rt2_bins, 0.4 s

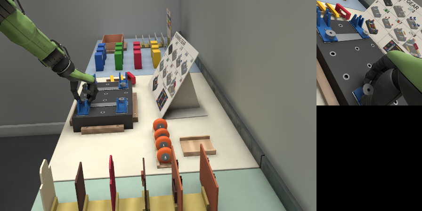R 263 -487 85, 2 2 -100, 76 -65 0, 18, tips 15 29 124, 24 62 126, 6 63 125, -10 43 56. Base. Camera -813 -1082 566, 88 25 -39, 26 -96 -3

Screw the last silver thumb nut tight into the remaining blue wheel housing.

0 128 128 128 125 133 83 246 128 128 128 128 128 128 128 128 128 128 128 128 128 128 128
